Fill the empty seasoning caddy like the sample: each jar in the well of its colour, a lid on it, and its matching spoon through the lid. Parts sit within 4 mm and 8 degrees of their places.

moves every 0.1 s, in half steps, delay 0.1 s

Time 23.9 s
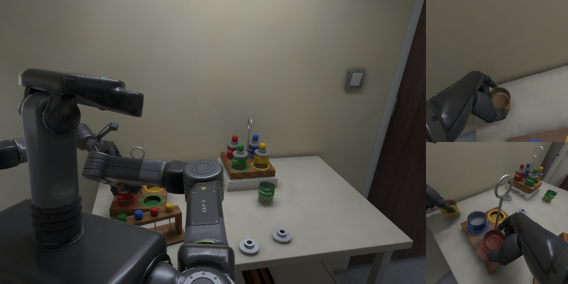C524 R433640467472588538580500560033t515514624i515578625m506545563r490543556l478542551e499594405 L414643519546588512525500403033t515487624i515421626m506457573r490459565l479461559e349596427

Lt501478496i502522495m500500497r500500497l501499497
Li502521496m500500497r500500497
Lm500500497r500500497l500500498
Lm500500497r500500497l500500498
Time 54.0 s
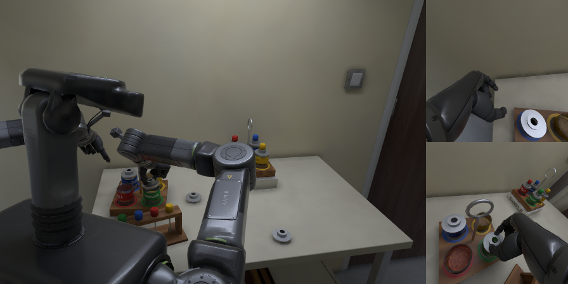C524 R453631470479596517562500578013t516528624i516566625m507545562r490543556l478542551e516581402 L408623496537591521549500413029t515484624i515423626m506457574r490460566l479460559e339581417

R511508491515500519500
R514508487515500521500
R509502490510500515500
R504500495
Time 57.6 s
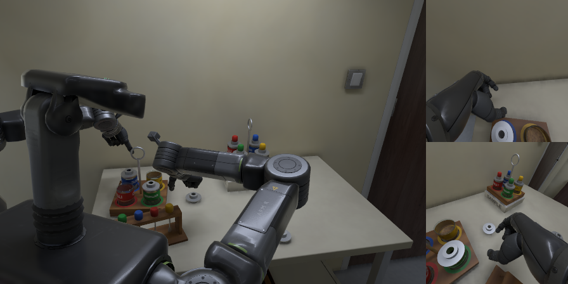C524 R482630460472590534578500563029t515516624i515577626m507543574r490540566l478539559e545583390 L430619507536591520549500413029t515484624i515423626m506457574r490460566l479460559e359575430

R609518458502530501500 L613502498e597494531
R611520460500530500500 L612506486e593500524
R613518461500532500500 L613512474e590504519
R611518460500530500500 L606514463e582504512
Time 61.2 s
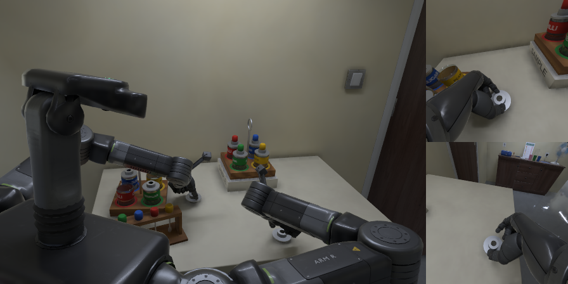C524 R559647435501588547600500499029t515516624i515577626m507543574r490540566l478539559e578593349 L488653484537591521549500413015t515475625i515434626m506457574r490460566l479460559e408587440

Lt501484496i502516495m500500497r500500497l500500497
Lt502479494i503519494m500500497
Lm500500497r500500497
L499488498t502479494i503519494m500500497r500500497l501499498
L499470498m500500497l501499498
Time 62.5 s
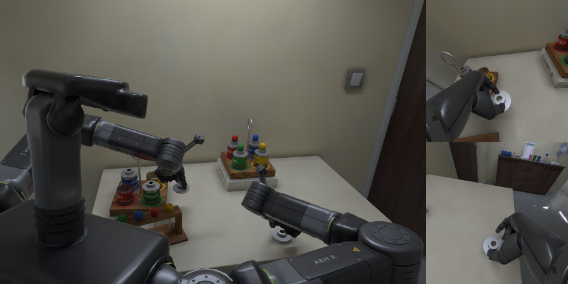C524 R559647435501588547600500499029t515516624i515577626m507543574r490540566l478539559e578593349 L477631465531593522559500419013t515474624i515436625m507456564r490459557l478459552e400571437

L394458464493480509500
L386464485493480509500
L384478507494480507500t501480494r499499499
L384488530492482506500
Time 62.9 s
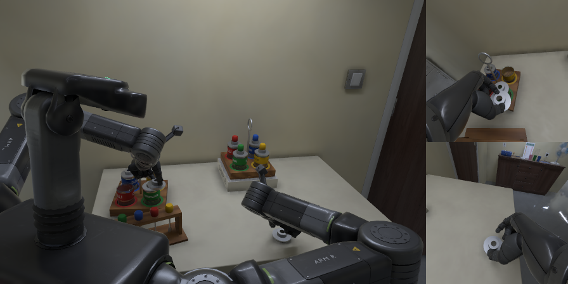C524 R559647435501588547600500499029t515516624i515577626m507543574r490540566l478539559e578593349 L457623457523595523569500427013t515474624i515436625m507455563r490458557l478459551e387565435

L393502543492484506500e417512485
L410518547495486505500e435518488
L437530539497488503500e458520494
L464534525e479520500
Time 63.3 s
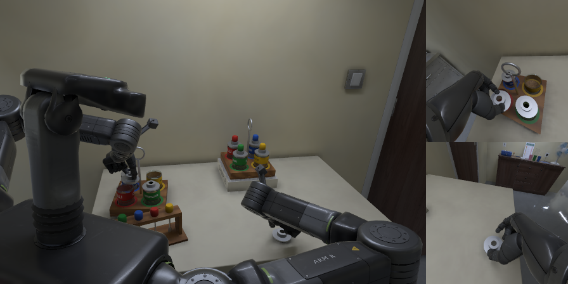C524 R559647435501588547600500499029t515516624i515577626m507543574r490540566l478539559e578593349 L437623464518596521576500435013t515474624i515436625m507455563r490457556l478458551e370567432

L485526510
L495512503
hold
hold
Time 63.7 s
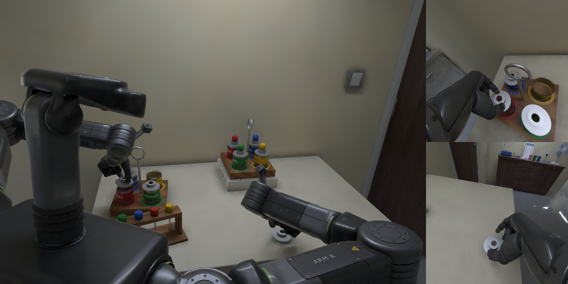C524 R559647435501588547600500499029t515516624i515577626m507543574r490540566l478539559e578593349 L432629468516597520578500438013t515474624i515436625m507455563r490457556l478458551e367570432

hold
hold
R498516499t500505500i500494500 L499502498
R501532498 L499508498
R501534498t500505500i500494500 L499510498
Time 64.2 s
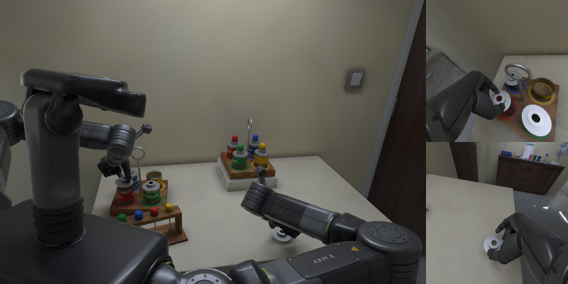C524 R559649435501588547600500499025t515518624i515574626m507543574r490540566l478539559e578593349 L432629468516597520578500438013t515474624i515436625m507455563r490457556l478458551e367570432

R501518498t500504500i500493500 L499508498
R499508498t500504500i500493500 L502506501
Rt500504500i500493499 L503504505
Rt500504500i500493499 L501504502507500496500
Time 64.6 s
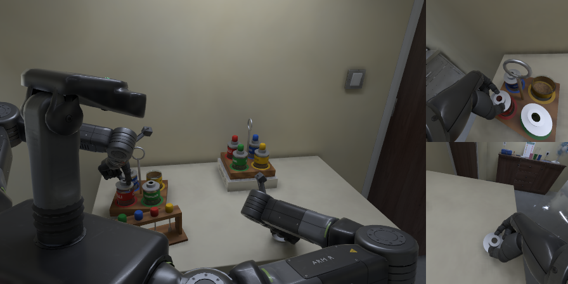C524 R559653435501588547600500499016t515523624i515566626m507543574r490540566l478539559e578596350 L432631468516597520578500438013t515474624i515436625m507455563r490457556l478458551e368571432

Rt500502500i500495499 L497506497513500489500
Rt501510498i502489497m500500498r500500498l501500499 L493508490519500485500
Rt501518495i503482494m500500497r500500497l501500497 L489508487519500483500
Rt501521494i503480493m500500497 L491504489514500487500
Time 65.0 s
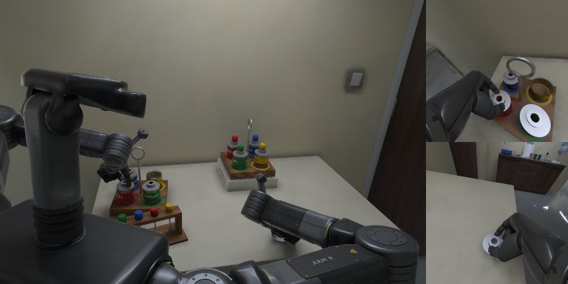C524 R559653435501588547600500499014t515524625i515564625m507543573r490540565l479539559e578596350 L432633468523593529578500438013t514474624i515436625m507455563r490457556l478458551e365573432

R498496499t501521494i503480493m500500497r500500497l501500497
Rm500500497r500500497
Rt502520494m500500497l501501498 L501498498t503480494
Rm500500497r500500497l500500498
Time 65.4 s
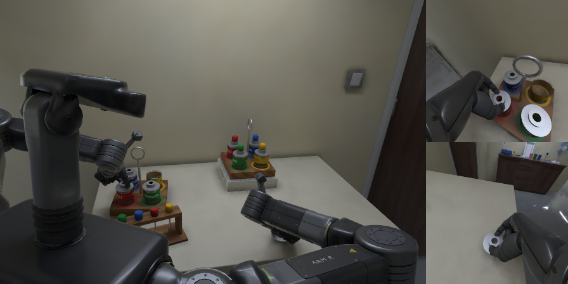C524 R559653435501588547600500499013t515525624i515563625m507544570r490540561l479539555e578596350 L431633467527590533578500438013t514474624i515436625m507455563r490457556l478458551e362575431

hold
Rm500500497r500501497l500500498 Lt502485496i503515495
R498484499 Lt500495499i501505499
R494472500m500500497r500501498 Lt499500500i500499500
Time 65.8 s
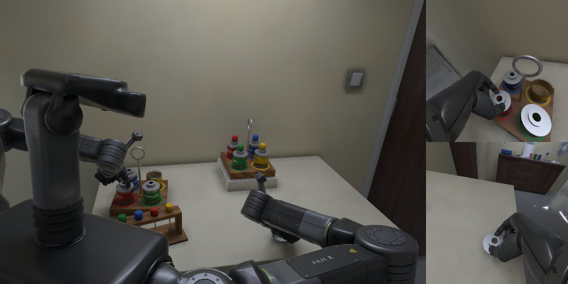C524 R559653435501588547600500499013t515525624i515563625m507544566r490541558l479539553e578596350 L431633467527591533578500438013t515474624i515435625m507455563r490457556l478458551e362575431

R476462510502494501500r500501498l500501499 Lt499501500
R454462522502488501500 L499498498t500502500i500498500
R432464537502480501500m500501499r499501499l500501499 Lt500502500i500498500
R414466547502474501500e477482552 Lt500505500i500493500m500500502r500501501l500501501
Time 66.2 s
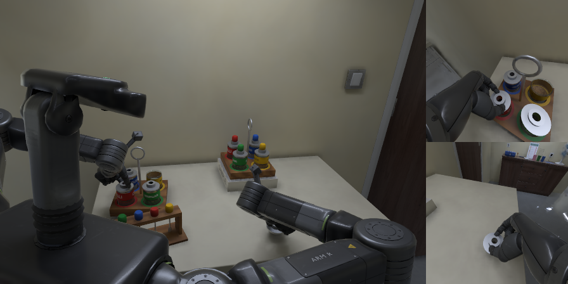C524 R554647438498588548600500504013t515525624i515564625m507544564r490542556l479540552e577594352 L431633467527591533578500438017t515476624i515433626m507455563r490457556l478458551e362575431

R403468550504470499500e471482558 Lt500508500i500490500m500501506r501503503l500501504
R401470551506468500500e472484555 L499496498t500506500r500502506l500501503
R401474551506468502500 L499486498m500500506l501501506
R402474552506466502500 L501470496m499500506r500500503l501501504e500480494
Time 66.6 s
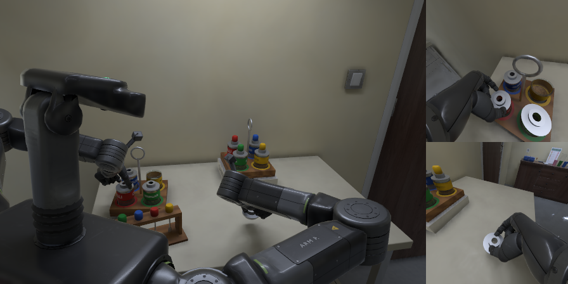C524 R535641448488586549597500524014t515525624i515564625m507545563r490542556l478541551e572590362 L431633467527591533578500438028t514483624i515423626m507456568r490460560l478460554e362575431

R402476554505466504500 L513460485499506502500r500500502l501501504
R402478552505464504500 L526460466499514502500r500500502
R402478552505464504500 L545464444499522502500m500500501r500500502
R401478551506464502500 L559470429499530502500r500500502
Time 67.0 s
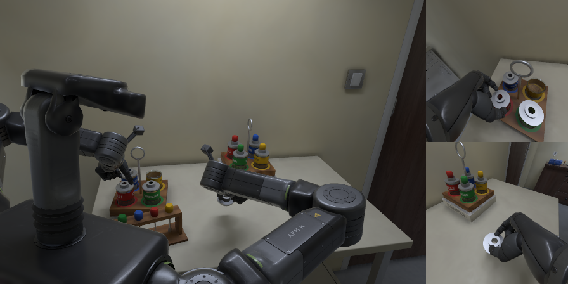C524 R515637459475585547589500546014t515525624i515564625m507545563r490542556l478541551e565589373 L435626463528591531575500433029t514484624i515422626m506457574r490460564l479461559e363571430

R402478554505464504500 L569478417497534503500r500500502
R402480554505464504500e454494545 L571486416497536503500e550474508
R402480554505464504500 L572490414497536503500e556472507
R402480554505466504500 L571494416498536501500e563476505
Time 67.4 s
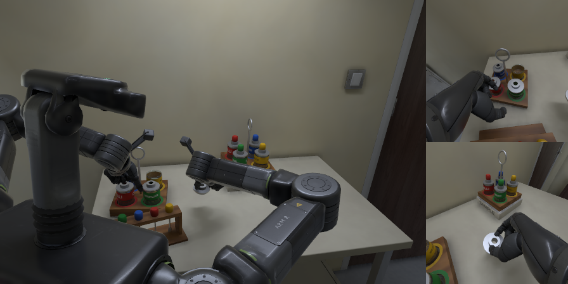C524 R495633469463583542575500566014t515525624i515564625m507545563r490542556l478541551e557589382 L448623448532592523558500418029t514484624i515422626m506457574r490460566l479461559e371566432

R402482554505466504500 L563498424498532501500
R401482555505468505500 L553504436498526501500
R401482555503468505500 L538508454499518502500
R404484554503470505500 L523510469500512500500
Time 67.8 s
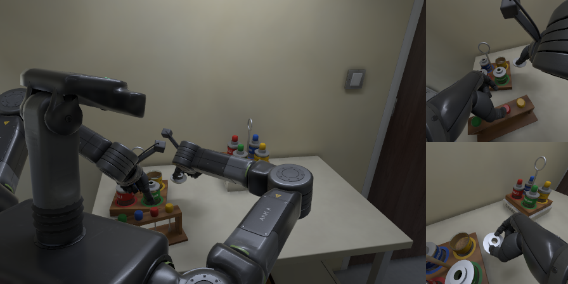C524 R475630480452581534558500582014t515525624i515564625m507545563r490542556l478541551e545588391 L460623434535593515540500408029t514484624i515422626m506457574r490460566l479461559e383562433

R411488550503472503500 L511506484
R422492542503476503500
R441498531503484503500
R464502519501492502500
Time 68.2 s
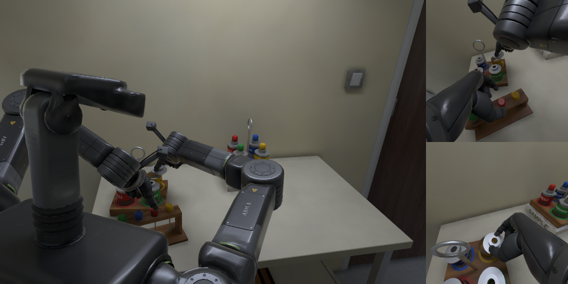C524 R457628489445579525542500591014t515525624i515564625m507545563r490542556l478541551e532589398 L462624431535593514537500407029t514484624i515422626m506457574r490460566l479461559e387563434

R483502508
R498498501
R502496499502500501500
hold
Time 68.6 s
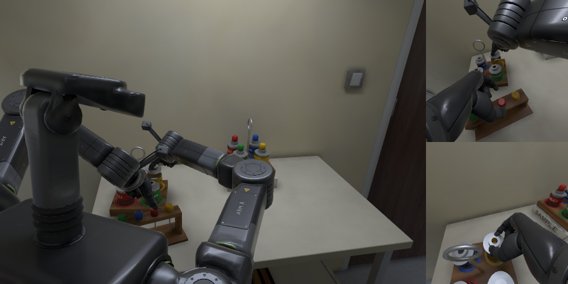C524 R454629491444579524540500592014t515525624i515564625m507545563r490542556l478541551e527591400 L462624431535593514537500407029t514484624i515422626m506457574r490460566l479461559e387563434

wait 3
R501498496
R504498495 L503500497
hold
R503498497
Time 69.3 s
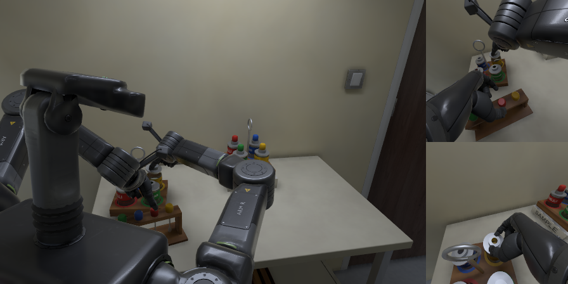C524 R454629491443579525540500592014t515525624i515564625m507545563r490542556l478541551e527591400 L462624431535592514537500407029t514484624i515422626m506457574r490460566l479461559e387563434

hold
hold
R501502498 L503514497t501495500i500505500
R499508498 L503530497
R499512498 L502540499t500495500i500506500
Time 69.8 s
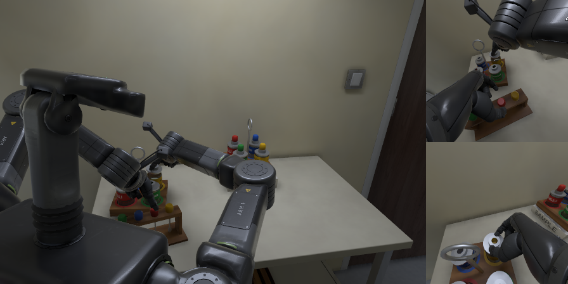C524 R454629491443579525540500592014t515525624i515564625m507545563r490542556l478541551e528591400 L463625431535592514537500407028t515483624i515423626m506457574r490460566l479461559e388563434

R501510498 L502534499t500496500i500506500
R505506495 L501522498t500496500i500506500e507510504
R508504494499500498500 L501510496t500496500i500506500e504500501
R506502493496500493500 Lt500496500i500506500
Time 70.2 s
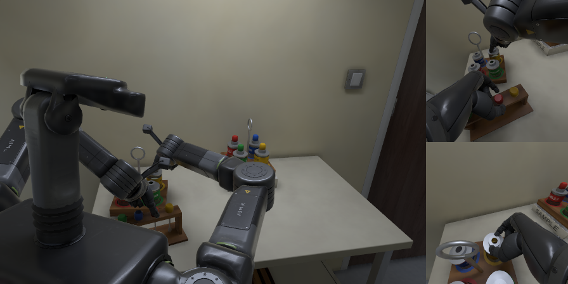C524 R454632491443579525540500592014t515525624i515564625m507545563r490542556l478541551e528592400 L463632431535593514537500407018t515477624i515431626m506457574r490460566l479461559e390567436

R499502498494500484500 Lt500496500i500506500
R491502502491500479500 Lt500496500i500506500
R487502503490500476500 Lt500496500i500501499
R491500502492500483500e467494507 Lt500499500i500504499
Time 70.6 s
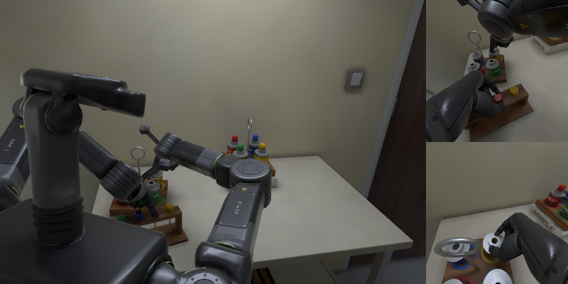C524 R455633491451584521540500592014t515525624i515564625m507545563r490542556l478541551e524590401 L463633431535593514537500407011t515473624i515436626m506457574r490460566l479461559e390567436

Re484504504 Lt500492498i501511497m500500499r500499499l500500499
Lt501485495i503518494m500500497r500500497l500500497
Lt502479493i504521492l501500497
L501498498m500500497r500500497
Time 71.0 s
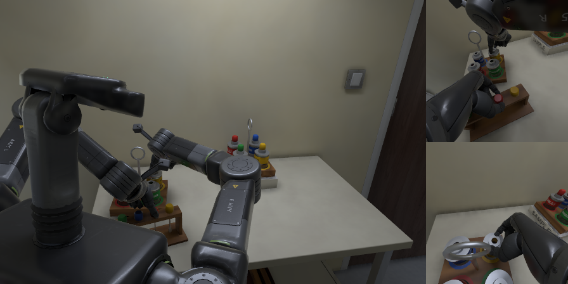C524 R454633491457588518540500592014t515525624i515564625m507545563r490542556l478541551e520589402 L463633431535593514537500407009t515472624i515438626m506456573r490460565l479461558e390567436

Rt501510498i502490497 Lm500500497r500500497l501499498
Rt500501500i500499500 Lm500500497l500500498
Rt500499500i500501500 Lm500500497r500500497l500500498
Rt500499500i500501500 Lm500500497l500500498
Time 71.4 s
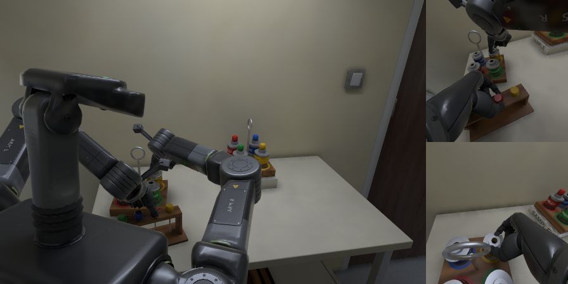C524 R454633491457588518540500592015t515524624i515565626m507545563r490542556l478541551e520589402 L463633431535593514537500407008t515471624i517439626m506456569r490460561l479460555e390567436

Rt500498500i500502500 Lm500500497r500499497l500499498
Rt500497500i500502500
Rt500491500i500510500m500499504r500499504l500499503 Lm500500497r500499498l500499498
Rt500489500i500511500m500500506
Rt500489500i500508500m499500506r501497504l501499506
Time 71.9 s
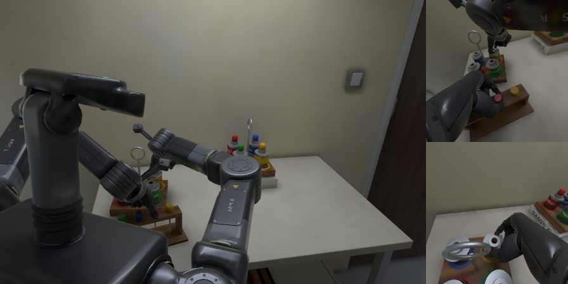C524 R454633491457588518540500592021t515521624i515569626m507544564r490542557l478540552e520589402 L463633431535593514537500407008t515471624i517439626m506456565r490459558l478460552e390567436

Rt500497500m499500506r500499505 Lt503480494m500499499r499499499l500499499
Rt500503500m500499505l501500504
Rr500501503l500500502
Rm500500502r500500502l500500502 Lr500498499
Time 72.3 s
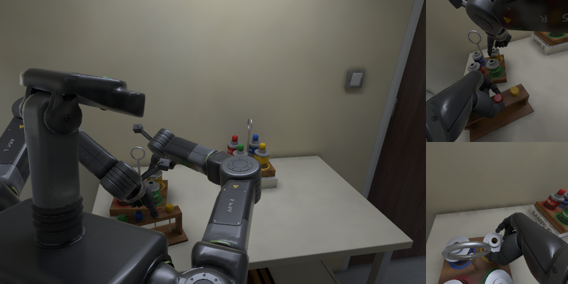C524 R454634491457588518540500592033t515513624i515577626m506544572r490540563l479539558e520589402 L463633431535593514537500407009t515471624i517439625m506455563r490458556l478458551e390567436

Rr500500502
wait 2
L501490498
L501474498
R501490498 L501456498
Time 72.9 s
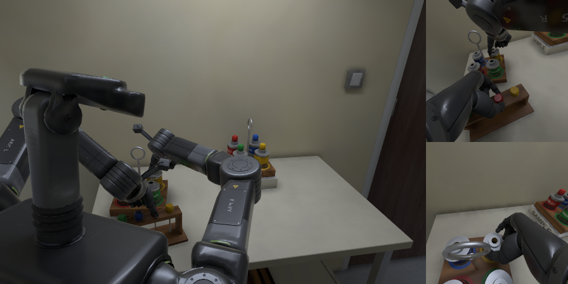C524 R454634491457588518540500592030t515516624i515577626m506544574r490540566l479539560e520589402 L463632431535593514537500407009t515471624i517439625m506455563r490457556l478458551e390567436

R501478498 L501442496
R508466494 L501436496
R522460489 L501434498t504480494
R544460483 L502432499e483466481
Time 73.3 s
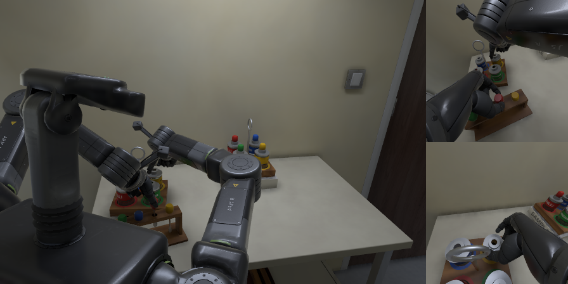C524 R454630491457588518540500592030t515516624i515577626m506544574r490540566l479539560e520588402 L463622431535592514537500407009t515471624i517439626m506455563r490457556l478458551e387562433

R569468476 L502424499
R579478470 L500426500500498500500
R576486472 L492436508499496502500
R560492477t500501500 L473454528499490502500
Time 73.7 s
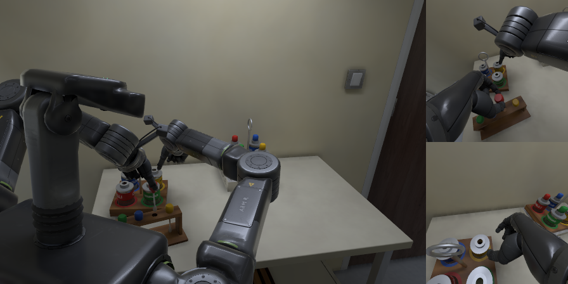C524 R465624487457588519540500592030t515516624i515577626m506544574r490540566l479539560e531585398 L463609431535592514537500407009t517471624i517439625m506455563r490457556l478458551e384555429

R542496483 L452470553500484500500
R524498488 L436484573500478500500e433516494
L426492585500474500500e434520492
L423498589502470501500
